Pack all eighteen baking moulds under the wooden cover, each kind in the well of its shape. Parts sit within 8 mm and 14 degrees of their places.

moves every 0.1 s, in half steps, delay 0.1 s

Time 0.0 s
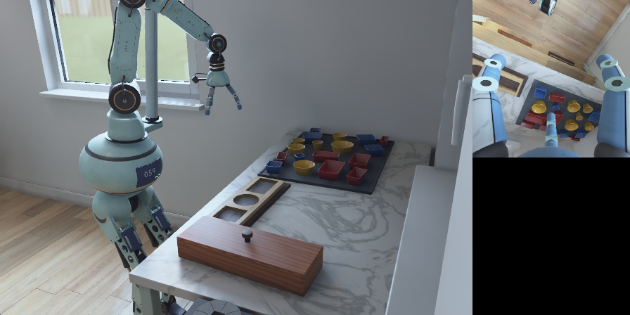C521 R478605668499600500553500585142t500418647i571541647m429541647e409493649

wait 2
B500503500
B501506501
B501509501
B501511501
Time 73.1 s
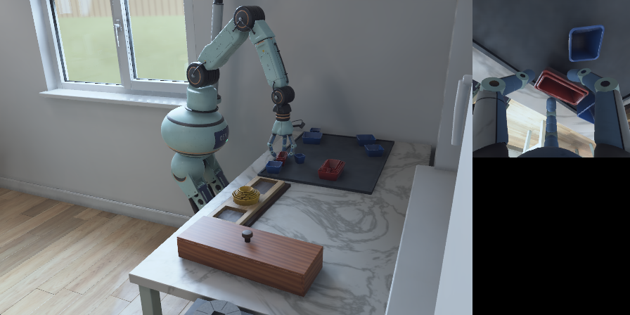C521 R543661679499600500473500404058t500463646i532518647m468518647e513522709

R500504500t500512500m510494500
Rt500501499i498499499m502499499
Rt500502498i494497497m506497497
Rt500506497i488494495m512494495
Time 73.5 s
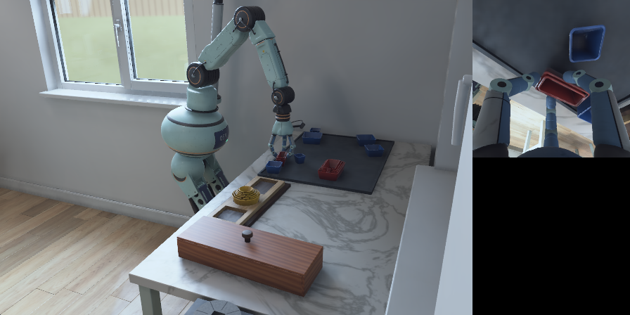C521 R543662679499600500473500404043t500471646i526515647m474515647e513522709

Rt500509497i486493495m513493495
Ri487494495m513494495
hold
Rm513495495
R500498500t500507498
R500486500
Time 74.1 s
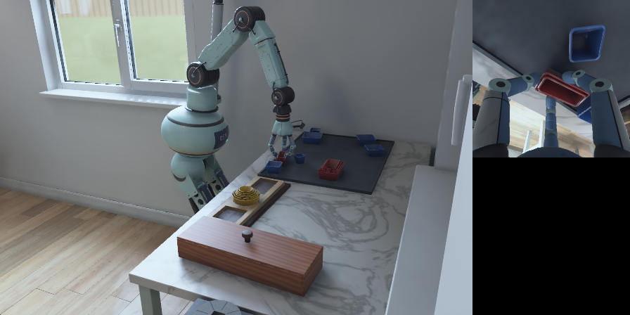C521 R543662679499600500473500404040t500473645i525514646m475514646e513523709

R500472500
R503454497
R510440492500502500500
R533442473500504500500
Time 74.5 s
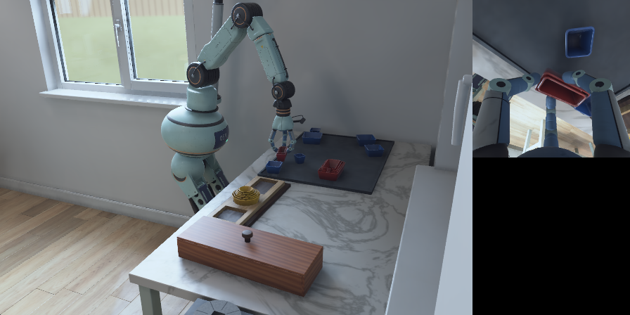C521 R544654678499600500473500404040t500473646i525514646m475514646e511519711

R558456454500508500500
R578472438500510500500
R584484433500512500500
R588488432500512500500
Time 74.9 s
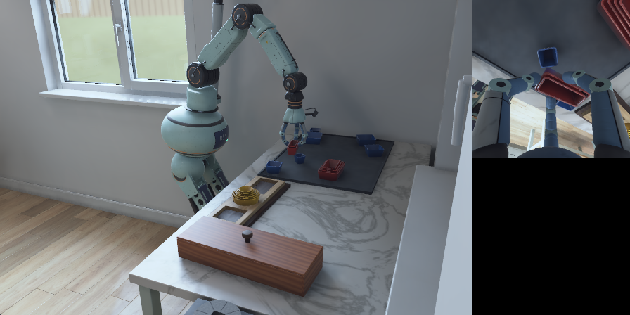C521 R557646667499600500467500406040t500473646i525514646m475514646e511520711

R588490432498512501500
R588492432497512499500
R586494433499510498500
R581498437499510498500i487495495m513496495
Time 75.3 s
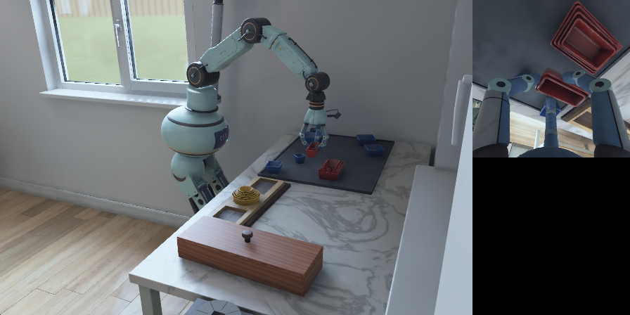C521 R576644652498600500459500409040t500473646i525514646m475514646e520534704

R570504445497510499500
R548510463
R527514480499502498500
R511508490
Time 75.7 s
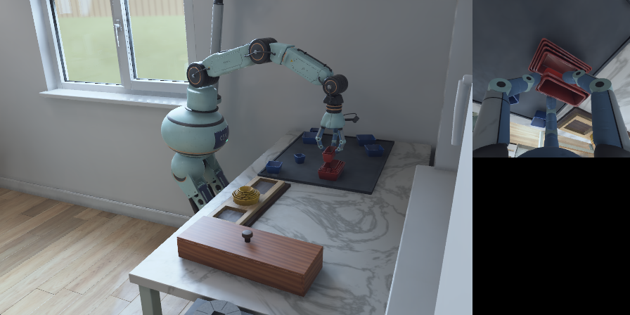C521 R588646642498600500454499411040t500473646i525514646m476514646e527553697

hold
R500498500497500499500
hold
Rt500506498i486496495m513495495
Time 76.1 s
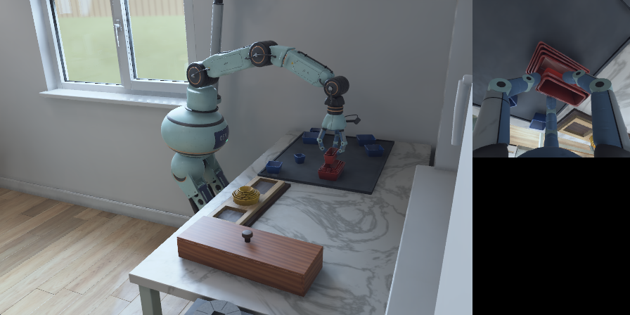C521 R589647641499600500453499411040t500473646i525514646m476514646e527556696

R502500499
R505506502501500502500
R509514507499500504500
R511528507499500504500
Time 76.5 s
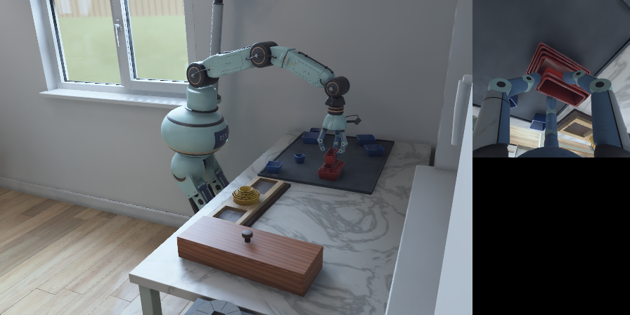C521 R589648642498600500453499412040t500473645i525515646m475514646e528557696

R508538505499498504500
R506536504
R503524501500500500500
R500512500
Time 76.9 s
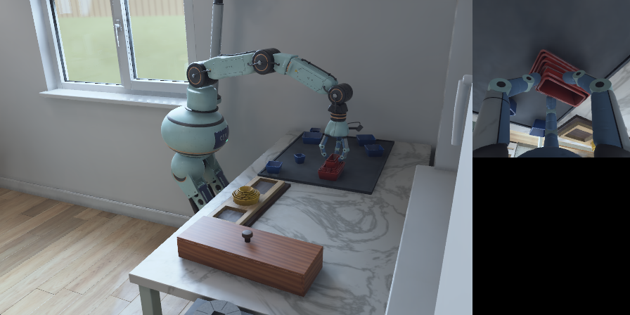C521 R591655643495600500454498411040t500473645i525515646m475514646e530564696

Rm514496495
hold
hold
R500496500t500503499i493497498m507498498
Rt500499500i499500500m500499500
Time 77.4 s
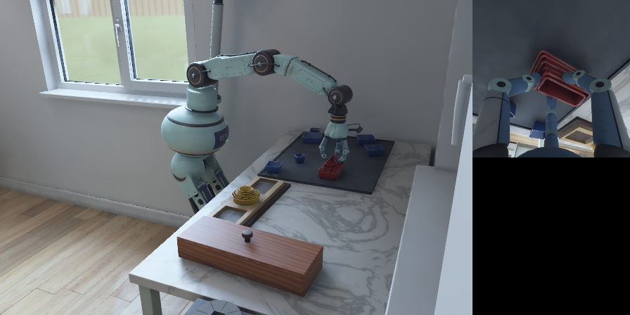C521 R591656643496600500454498411040t500473645i525515646m475514646e530565696

R494498496501500497500t500498500i502501500m498501500
R489504493500500494500t500496500i503502500m497502500
R492516495t500489501i509505500m492506500
R497528497t500478501i519511500m481511500
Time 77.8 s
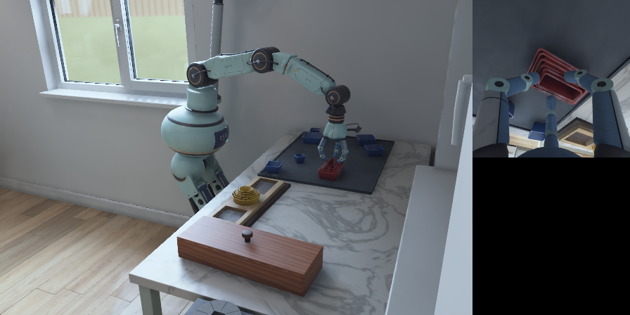C521 R590656642498600500454499411047t500470646i528516647m472516646e529563696

R500532500t500473501i522513500m477513500
R500534500t500480500i523514500m482510500
R498532501503500501500i523514501
Ri508505500
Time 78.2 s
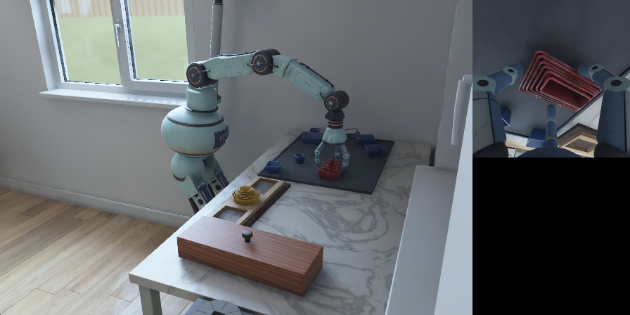C521 R590662642498600500454499411100t500442647i550529647m450529647e530565695

R498498501i500499500
Ri496498500
Rt500509500i495497500m505497500
R497502499t500512500i489494500m510494500
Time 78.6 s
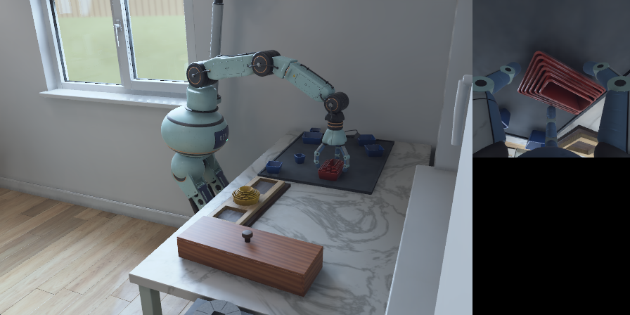C521 R590662642499600500454499411104t500441647i553531646m448530647e530566695

R495502498503502501500t500509500i489494500m510494500
R497502497t500501500i490494500m504498500
Rt500496500i497499500m503499500
Rt500503500i490496500m509495499
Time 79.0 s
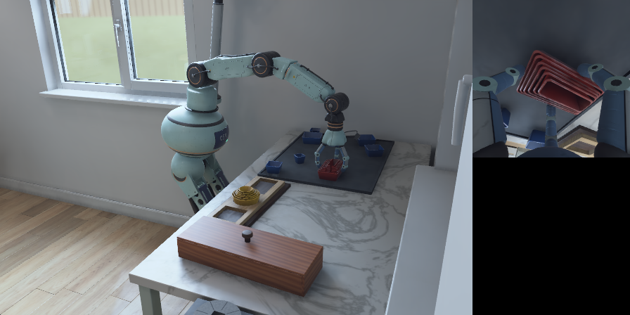C521 R589663642498600501453500412089t500447647i547526646m455525647e529567695

Rt500510499i484493499m516491498
Ri481491498m518491497
R500498500
R500488500
R496474499
R483456493
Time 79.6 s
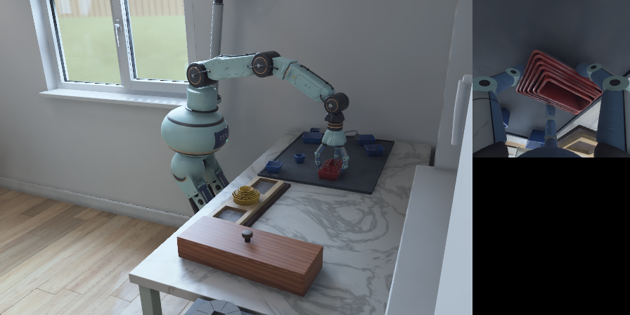C521 R589662641498600501453500412087t500448647i546524647m456524646e529567695

R465446485
R437452474
R412470463500502500500
R400484457
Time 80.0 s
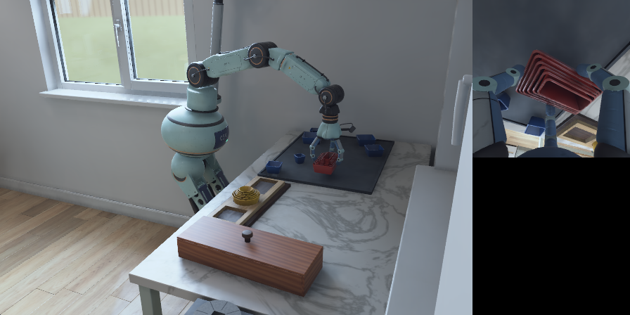C521 R581653638499600501453500412087t500448647i546524647m456523646e525555694

R396492454
R396496454498502501500
R397498456m518493497
R395496457501502502500
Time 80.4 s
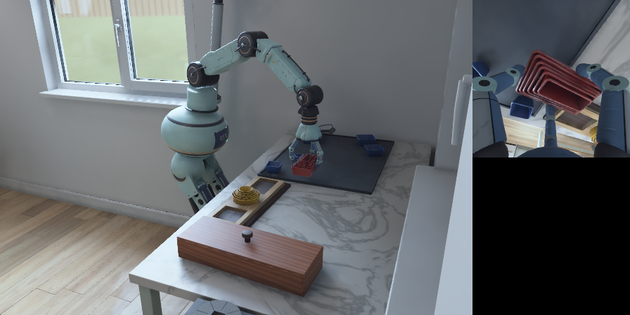C521 R559652629499600501452501412086t500448647i546524647m456523646e514545689

R395496457501502502500
R397496456
R399498456498502501500
R407502459
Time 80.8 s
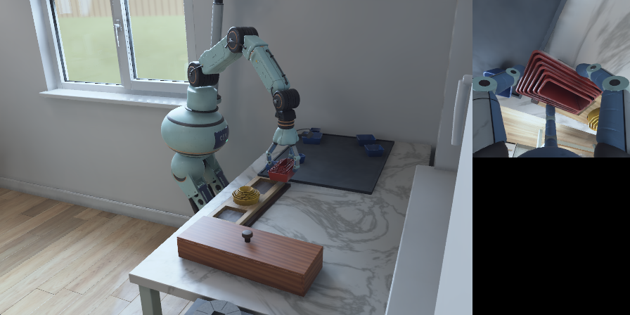C521 R536652620499600502451501413086t500448647i546524647m456524646e503540684

R419506465499502503500
R445508477
R470510487i481493497m519494497
R488506496
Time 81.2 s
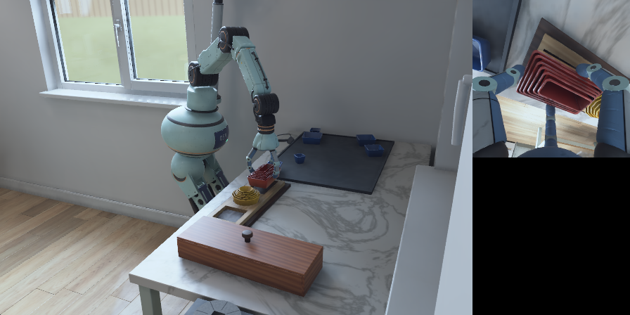C521 R519654613499600501450501414086t500448647i546524647m456524646e495540680

hold
hold
R502506499496502499500
R502516499495502498500
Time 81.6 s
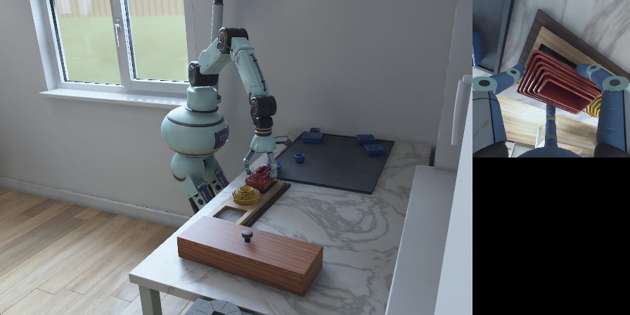C521 R518655613498600501450500414086t500448647i546524647m456524646e495541679

R500522500
R500522500498500501500
R500512500498500501500
hold
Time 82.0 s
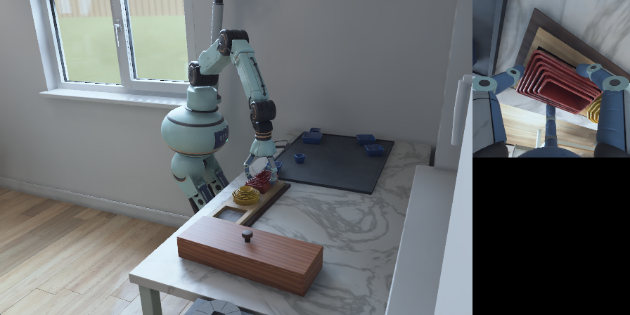C521 R518660612499600499449499414086t500448647i546524647m456524646e495543678

hold
hold
R501498502t500507500i485495499m514495499
R501496502t500502500i495498500m505498500
Rt500499500i501500500m499500500
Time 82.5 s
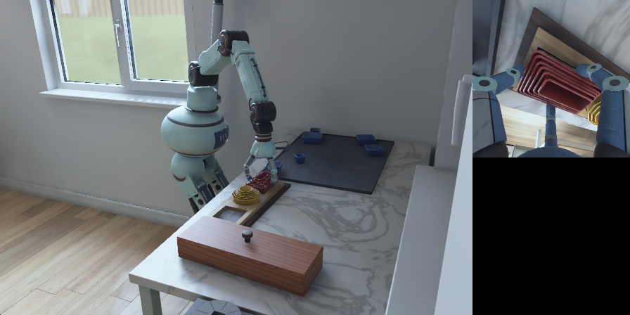C521 R518661612499600499449499414087t500448647i546524647m456524647e496543678

R500494500t500497500i503501500m498501500
R498488501t500495500i504503500m496503500
R498482501t500492500i506506500m492506500
R500472500t500495500i504504500m494505500
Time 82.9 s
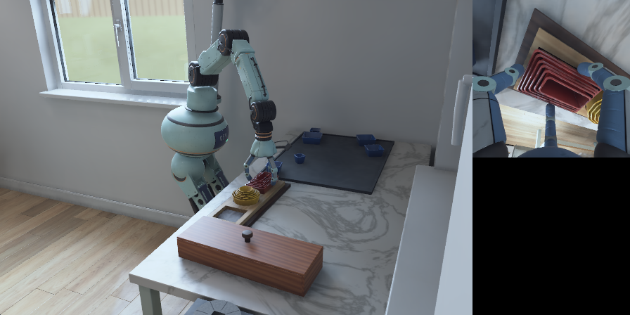C521 R518659612499600498449498414093t500445647i549526647m453525647e495542679

R500464500i502502500
R500466500
R500478500
R500490500i499501500
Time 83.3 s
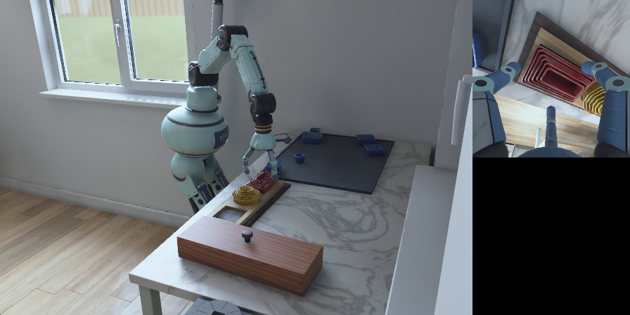C521 R518653612499600498449498414105t500440647i553529647m447530647e495538680

hold
hold
hold
R503492508499496498500t500506500i496497500m505498500
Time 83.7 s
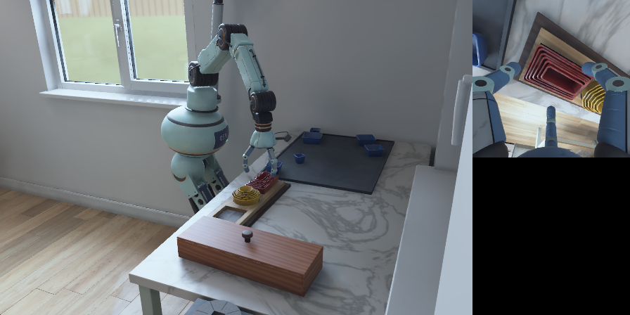C521 R518651612499600499449498414105t500440647i552530647m447530647e494537681

R507484519498490494500t500511500i491494500m510495500
R517482543495478485500t500506500i496497500m504498500
R527484563492466477500i496498500m503498500
R532488576489460474500t500498500i496498500m504498500
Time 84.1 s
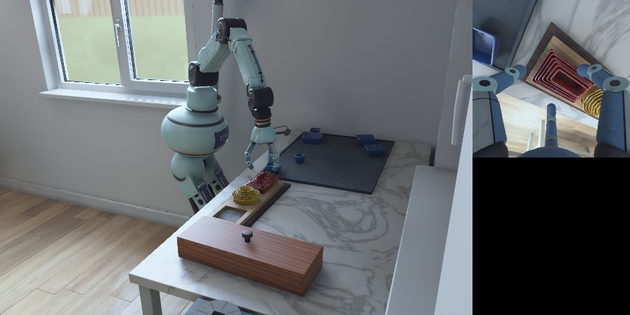C521 R521648619507600496460499408090t500448647i546526647m454527647e494532684

R532494576486458473500t500499500
R529496568485462476500t500503500
R524498561486468479500t500504500
R522500556487470481500t500502500i496498500m503498500
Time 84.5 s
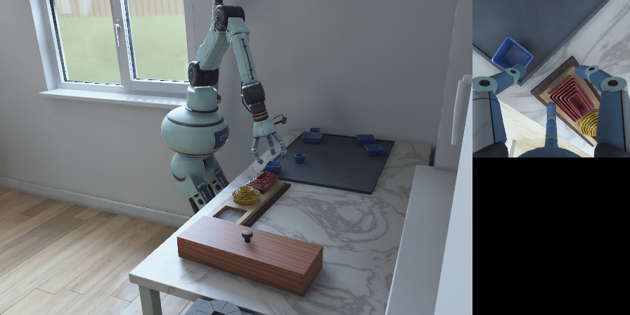C521 R528647634527596489487493401084t500448647i543525647m458525647e492521694

R521502548488474483500t500507499i489494498m510493498
R520506544486476486500t500501500i501500500m499500500
R519510540486478486500i504502500m497502500
R515516535490482489500t500498500
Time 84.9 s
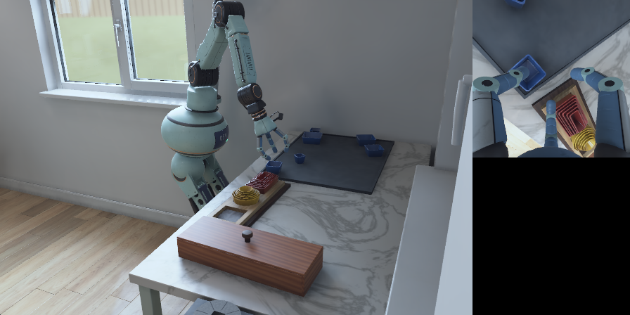C521 R533647644539591486504483402075t500453647i538522647m461522646e492517698

R512522528490486491500
R508524516494490494500
R505520507497496497500
R501512502497498499500
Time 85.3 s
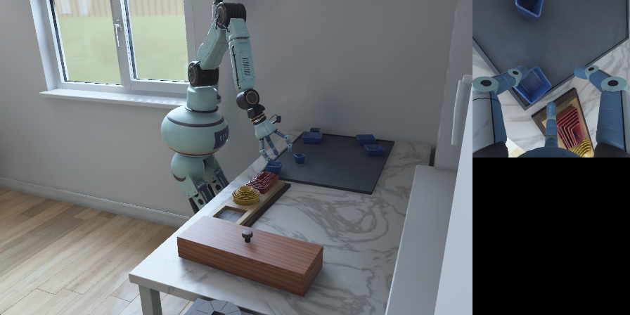C521 R535652649545588485512477403081t500451646i542524647m458524647e494518697

hold
R500500500
hold
R500502500
R496512501501502502500
